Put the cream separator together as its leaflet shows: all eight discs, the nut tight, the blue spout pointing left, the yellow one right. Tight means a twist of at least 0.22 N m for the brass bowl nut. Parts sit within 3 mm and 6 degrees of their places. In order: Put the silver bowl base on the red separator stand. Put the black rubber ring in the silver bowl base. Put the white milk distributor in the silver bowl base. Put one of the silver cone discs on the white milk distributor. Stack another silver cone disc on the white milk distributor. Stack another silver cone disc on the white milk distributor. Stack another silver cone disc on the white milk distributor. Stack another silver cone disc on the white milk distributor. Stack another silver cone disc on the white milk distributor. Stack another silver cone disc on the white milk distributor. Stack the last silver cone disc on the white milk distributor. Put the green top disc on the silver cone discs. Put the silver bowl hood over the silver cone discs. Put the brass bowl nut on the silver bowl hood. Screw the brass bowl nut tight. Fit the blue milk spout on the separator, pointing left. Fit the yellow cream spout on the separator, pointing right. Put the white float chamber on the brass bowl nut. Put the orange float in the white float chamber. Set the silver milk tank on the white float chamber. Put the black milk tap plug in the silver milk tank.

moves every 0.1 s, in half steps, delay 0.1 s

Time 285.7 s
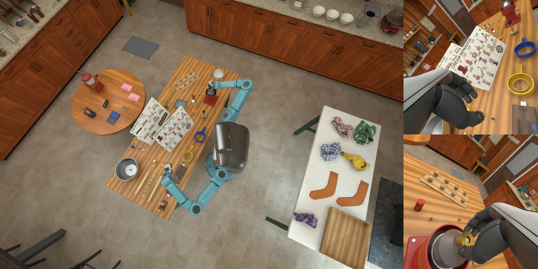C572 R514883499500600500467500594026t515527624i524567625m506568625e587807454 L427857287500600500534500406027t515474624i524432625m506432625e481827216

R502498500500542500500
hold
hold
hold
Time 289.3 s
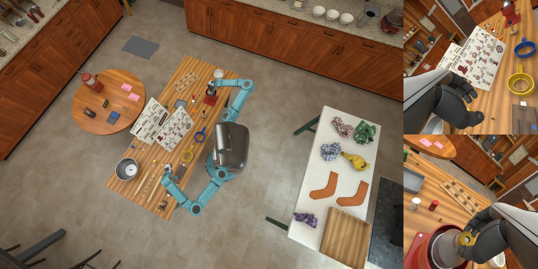C572 R515883499501600500441501580026t516526624i524567625m506567625e589804451 L426857288500600500534500406027t515474624i524432625m506432625e481827216

R500500500502590500500
R500500500502594500500t501512497i499492498m500494498
R500500500500564500500t500504499i500497499m500498499
R500500500500522500500t500499500i500501500m500501500
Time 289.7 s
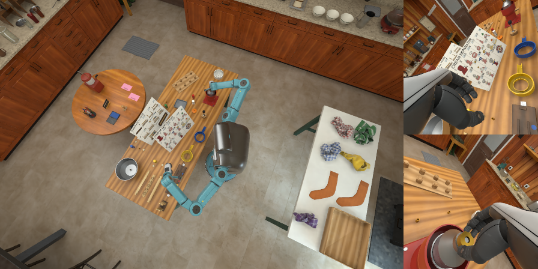C572 R514883499500600500498500600026t516526624i524567625m506567625e583808457 L426857288500600500534500406027t515474624i524432625m506432625e481827216

R500500500500464500500t500499500i500502500e524494486
R500500500500420500500t500499500i500502500m500502500
R500500498500408500500t500498500i500503500m500503500
R502500499498412500500t500496500i500504500m500504500
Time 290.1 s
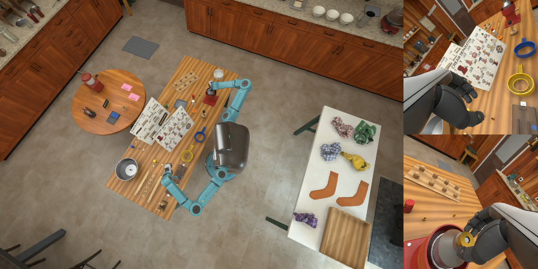C572 R515883499501600500468500595031t516524624i524569625m506570625e586808455 L427857288500600500534500406027t515474624i524432625m506432625e481828216

R500500498498420500500m500503500e507468481
R500498502500432502500t500498500m500501500
R501498504501442502500e517520498
R501500504501444502500e534562505
